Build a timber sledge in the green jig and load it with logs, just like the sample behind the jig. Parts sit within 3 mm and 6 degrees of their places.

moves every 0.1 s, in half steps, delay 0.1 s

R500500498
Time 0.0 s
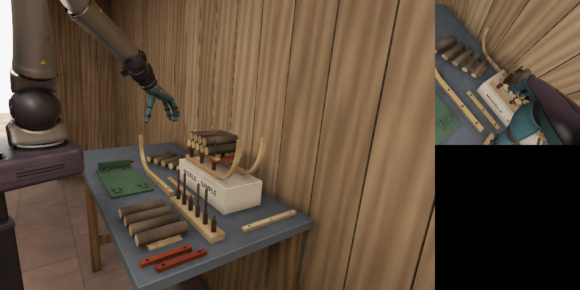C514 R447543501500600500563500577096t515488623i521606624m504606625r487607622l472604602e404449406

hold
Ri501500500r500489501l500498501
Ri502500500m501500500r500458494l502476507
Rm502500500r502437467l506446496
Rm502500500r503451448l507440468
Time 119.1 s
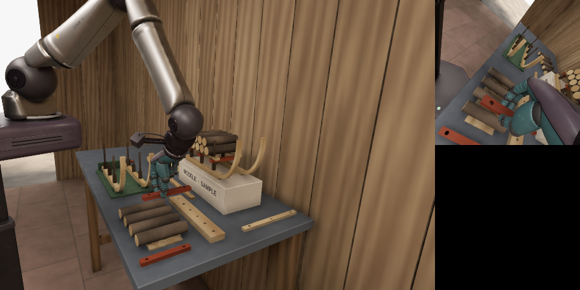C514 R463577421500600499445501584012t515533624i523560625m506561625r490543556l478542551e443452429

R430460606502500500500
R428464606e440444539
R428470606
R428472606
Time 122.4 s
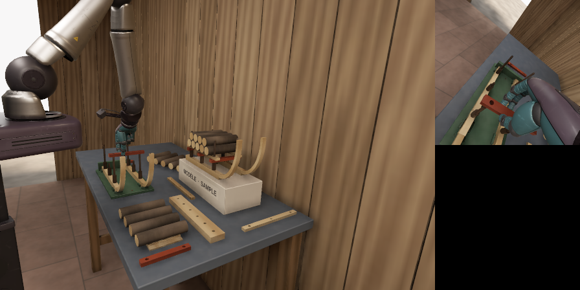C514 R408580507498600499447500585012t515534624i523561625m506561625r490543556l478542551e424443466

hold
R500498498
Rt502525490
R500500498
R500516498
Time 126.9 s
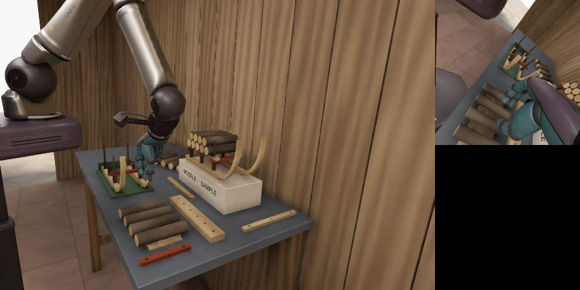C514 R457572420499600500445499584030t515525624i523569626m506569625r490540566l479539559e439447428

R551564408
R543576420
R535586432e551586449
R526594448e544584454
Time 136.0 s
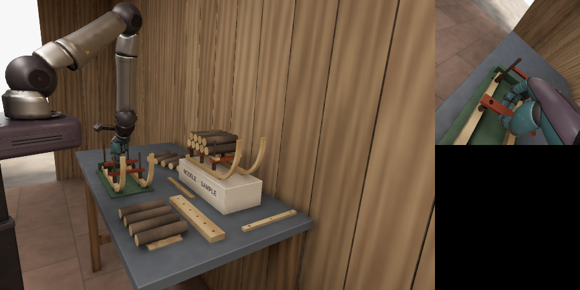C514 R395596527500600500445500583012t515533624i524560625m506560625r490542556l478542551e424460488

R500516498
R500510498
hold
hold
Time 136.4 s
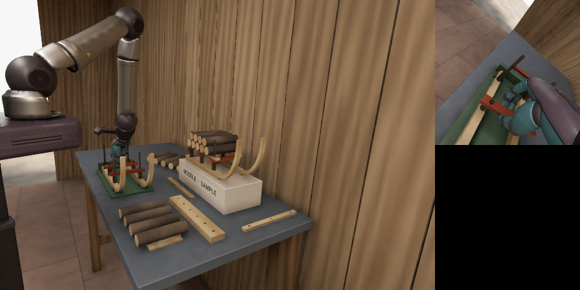C514 R395599527499600500445499583012t515533624i524560625m506560625r490542556l478542551e425462489

hold
Rt502514495i498492497m500493497
R502498498t501500500i500499500m500499500
R502496498t500498500i500502500m500502500
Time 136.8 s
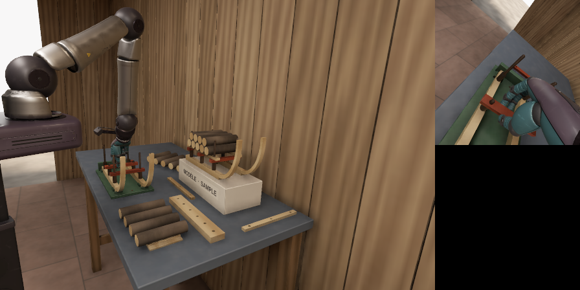C514 R395599527499600500445499583014t515532624i524561625m506560625r490542556l478542551e425462489

R502492498t500497500i500504500m500504500
R500482498t500493500i500509500m500509500r500499502l500499501
R500470498r500497503l501497503
R497454505t500496500i500504500m500504500r500499506l500498505
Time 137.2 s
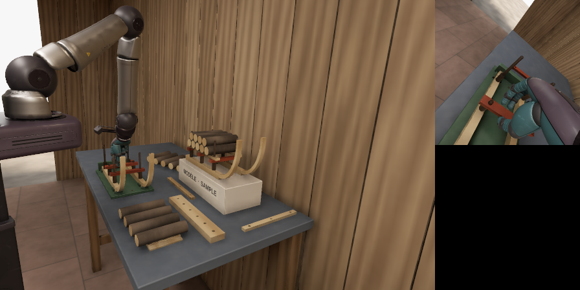C514 R395596527499600500445499583029t515525625i524569625m506569626r490541558l478540552e425460487

R493442518500498500500r500499504
R482444544r500500503l500500502
R475458570r500500502l501500502
R468478596r500500502
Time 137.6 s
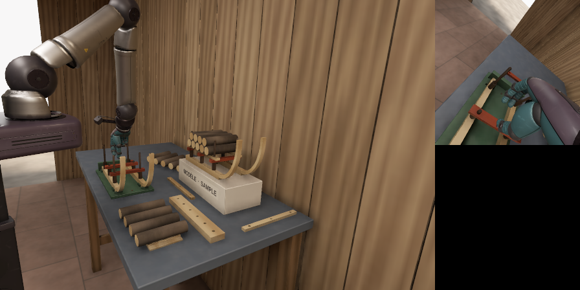C514 R393587534499600500444499583030t515524624i524569625m506569625r490540563l478539557e422454484

R464496613500498498500r500500502
R459510622r500500502l500500502
R459518622r500500502
R461526612502500500500
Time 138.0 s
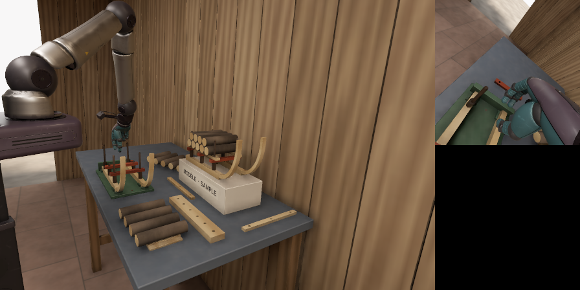C514 R386589556500600499443500582030t515524624i524569625m506569625r490540565l479539559e414459494

R468534594
R479540566
R489538539502500500500
R495526515
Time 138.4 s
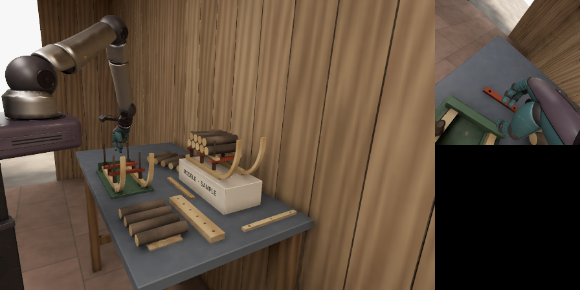C514 R382595570500600500443500582030t515524624i524569625m506569625r490540566l479539559e406468504

hold
hold
hold
B500501500
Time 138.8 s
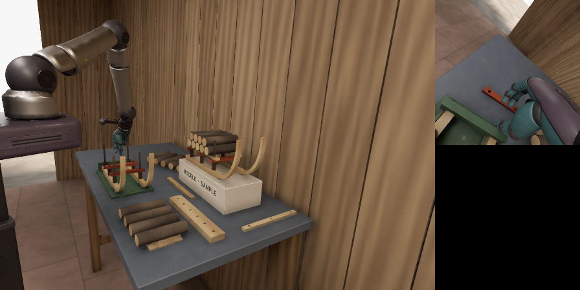C514 R381597570500600500443500582030t515524624i524569625m506569625r490540566l479539559e406469505

B502509500
B506522500
B508533500
B508535500
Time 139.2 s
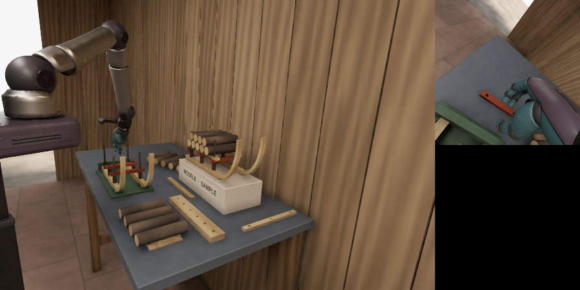C514 R377597577500600501443499582030t515524624i524569625m506569625r490540566l479539559e401470512

B506526500
B503511500
hold
hold
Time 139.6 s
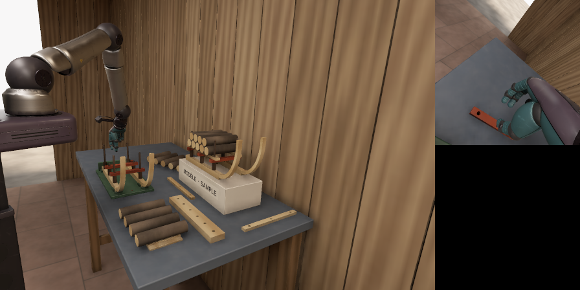C514 R372597583500600500443500582030t515524624i524569625m506569625r490540566l479539559e398469517

hold
R495502503
hold
hold
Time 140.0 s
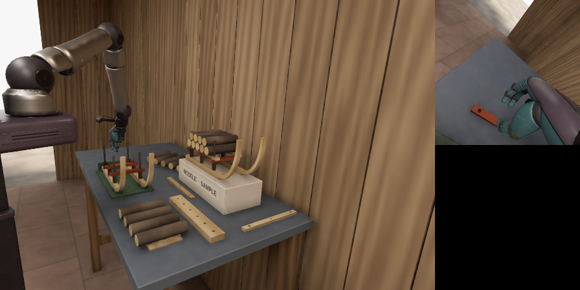C514 R372597583500600500443500582030t515524624i524569625m506569625r490540566l479539559e397470517

hold
R501512496t500502500m500499500
R502528498t500506499i499497500m500497499r500500499
R504550497t500501500i499500500m500499500r500501500
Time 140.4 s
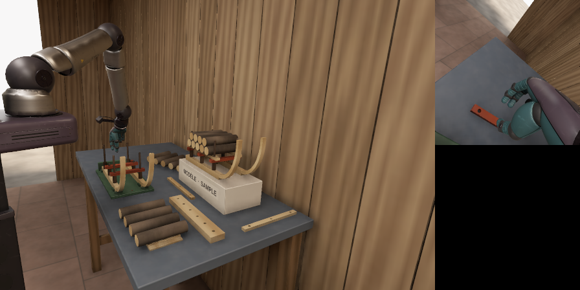C514 R372599583500600500443500582027t515526624i524569625m506568625r490540566l479539559e398471518

R504560497500502500500t500506499i500497499m500497499r500500499
R501566496t499499500i500499500m501500500r500500501
R502560498
R500550498m500501501
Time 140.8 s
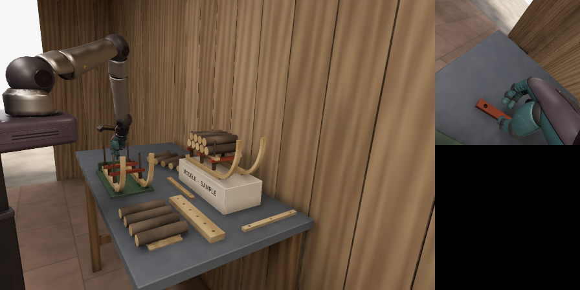C514 R373610583500600500443500582024t515528624i523567625m507567625r490540566l479539559e402482520

R502536498e519542504
R499520496
hold
hold
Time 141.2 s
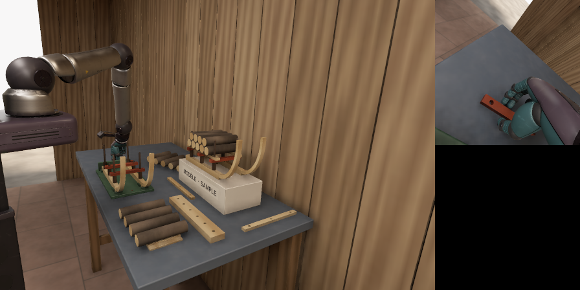C514 R373615583500600500443500582026t515527624i523567625m506567626r490540566l479539559e405487521

hold
Rt500504500i500495500m500494499
hold
Rt500504500i500495500m500495500
Rt500503500i500495500m500496500
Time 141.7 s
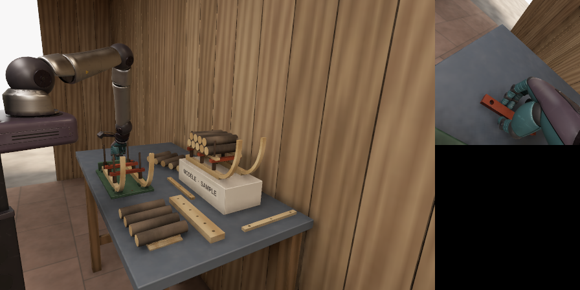C514 R373615583500600500443500582018t515530624i523563625m506562625r490540566l479539559e405487521

Rt500501500i500495500m500495500
Rt501503499i500498499m500498499
Rt502515495i499494497m500495497r500500498l500500498
Rt503526491i498490496m499491495r500500497l501500497
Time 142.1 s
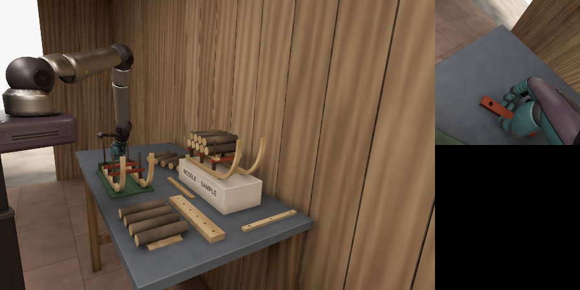C514 R373615583500600500443500582015t515530624i524560625m506560625r490540566l479539559e405487521

R500492498t503527489i498488495m499488494r500500497
R500478498i498487495r500500497l501501497
R501454496i498486495m499487494r500500497
R502428491t502525490r500500497l500500498
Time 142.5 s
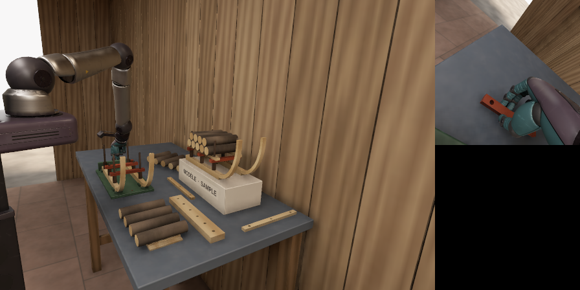C514 R373613583500600500443500582012t515533623i523560625m506560625r490540562l479540555e404484520

R505404483r500500497l500500498
R506388470
R511384455r500501497l500501498e481392449
R514388438500502500500e491394436
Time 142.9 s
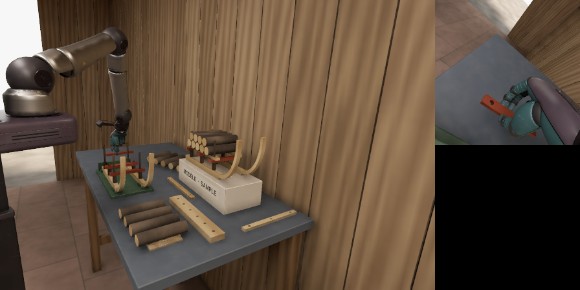C514 R373596580500600500443500582012t515533624i523560625m505560625r490540559l479540553e400466514

R521398422e496400427
R523410410498502502500r499501499l500501499e496408421
R525422401e496418419
R526434397
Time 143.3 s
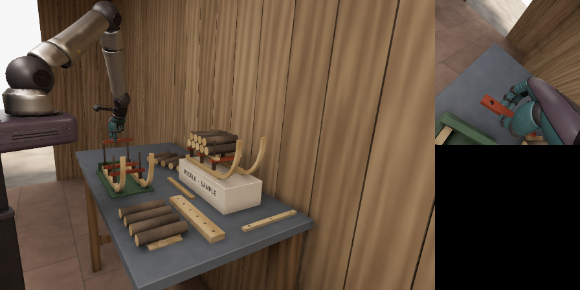C514 R377579566500600501445499583012t515533624i523560625m505560625r490541557l478541551e400449500

R523452403r500501499
R520474418
R514498440500500500500
R509518462
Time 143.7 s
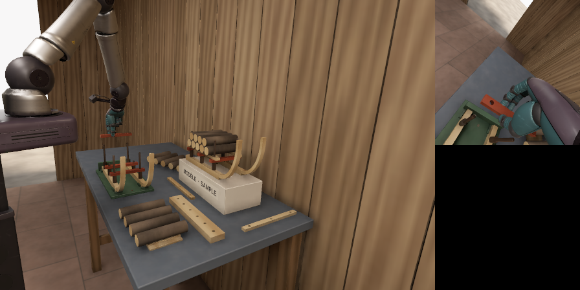C514 R381571551499600500445499583012t515533624i523560625m505560625r490542556l478542551e401441489

R504524479
hold
hold
hold
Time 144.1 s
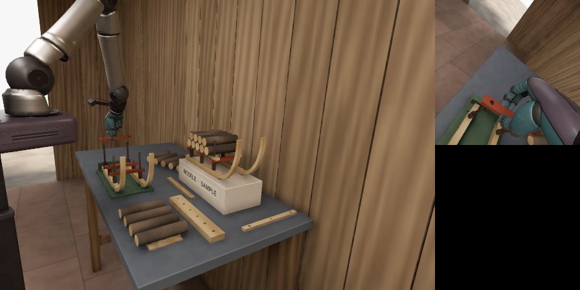C514 R382574547499600500445499583012t515533624i523560625m505560625r490542556l478542551e403443490

hold
R502504498
R502508498
R501512496498502500500
R501512496
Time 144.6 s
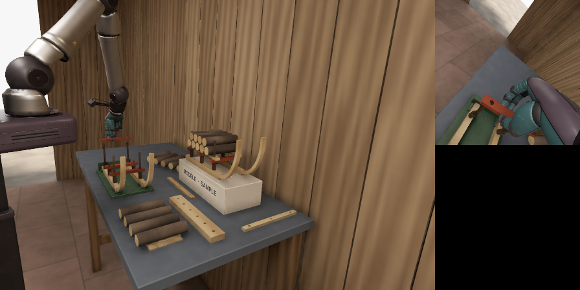C514 R382575547499600500445500583012t515533624i523560625m505560625r490542556l478542551e404444490

R499514496
R499516496
R499518496
R502516498
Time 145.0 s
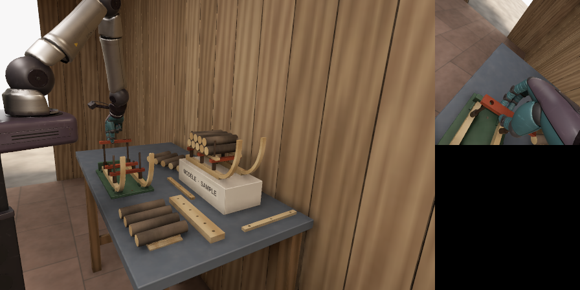C514 R382578547499600499445500584012t515533624i523560625m505560625r490542556l478542551e406446492

R502512498
hold
hold
R499498496t501525490i498485494r500501500
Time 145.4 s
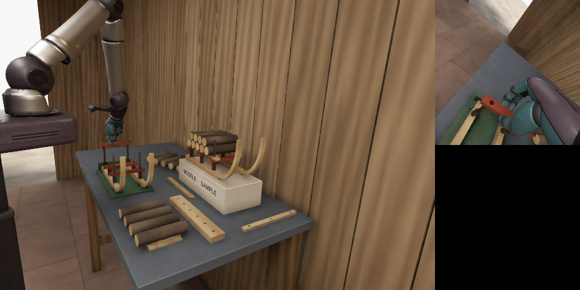C514 R382580547499600499445500584012t515533624i523560625m505560625r490542556l478542551e407447493

hold
R500500498
R500516498
R500534498500498500500
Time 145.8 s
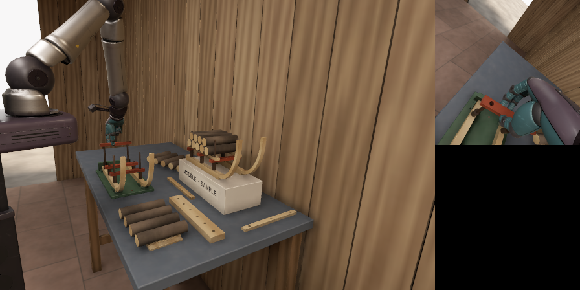C514 R382580547499600499445500584012t514533624i524559625m505560625r490543556l478542551e407448494

R499556496
R500570498502498500500
R499568496
R500558498
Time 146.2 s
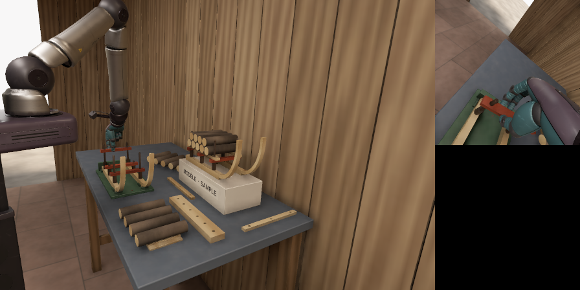C514 R382591547499600499444500583012t514533624i524559625m505560625r490543556l478542551e410457501

R500542498
R499530496
R499518496
hold
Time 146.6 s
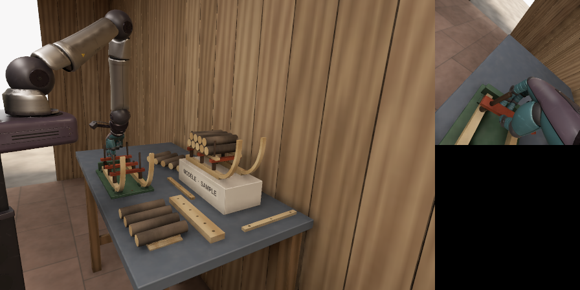C514 R382598547499600500444500583012t514533624i524559625m505560625r490543556l478542551e410462505

R502500498t504525490m500487494
hold
hold
hold
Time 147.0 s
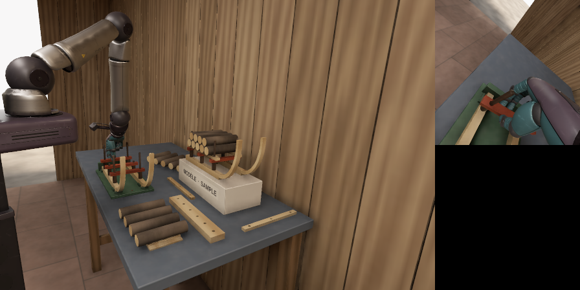C514 R382599547500600500444500583012t514533624i524559625m506560625r490543556l478542551e410462506

R500498498500498502500t502520493i497489496m500490496
R500496498t501507498i499496499m500497499
Rt500499500i500501500m500501500
R499492496t500497500i501503500m500503500
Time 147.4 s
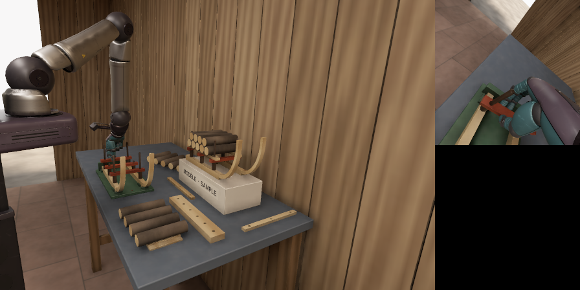C514 R382599547499600500444499583014t514532624i524560625m506561625r490543556l478542551e411462505

R499482496t500496500i501505500m500505500
R499468496500502500500t500484500i501516500m500517500r500498503l500499501
R504450497500512500500t501474500i500527500m500526500r500499503l501498505
R507436494500522500500t501470501i499532500m500531500r500498506l500499504
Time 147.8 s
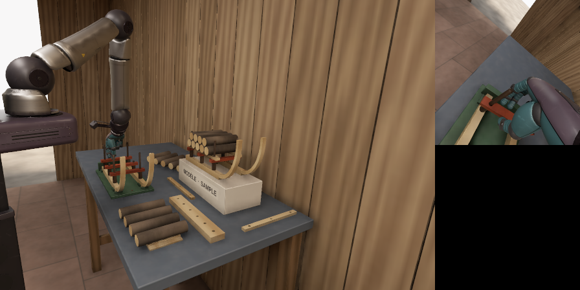C514 R382595547499600500444499583037t514521624i525572626m506573626r490542558l478541552e410458502

R520424488500534500500t500479500r500499505l500499503
R535418483500540500500r500500504l500500502
R554424475500544500500r500500502
R569438468500546500500r500500502l501500502
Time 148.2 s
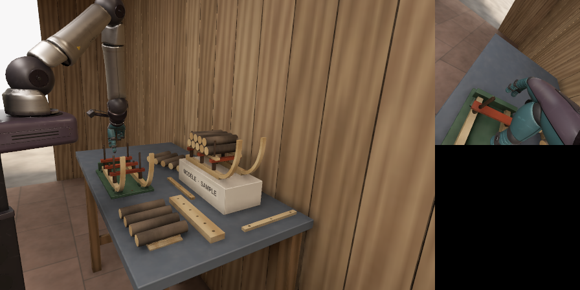C514 R386582545499600500463499593089t515495625i524599625m506599625r490541564l478540556e405445492

R580454463500548500500
R588468462500548500500r500500502l500500502
R592478461500546500500
R594488459500546498500
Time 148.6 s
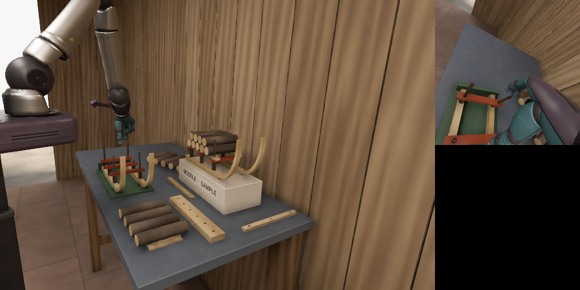C514 R400574539499600501491499600090t514495624i524599625m506599625r490541566l478540559e403439484

R594494459500546498500
R594500459500546498500l501499501
R594504459500546500500
R594508459500548500500
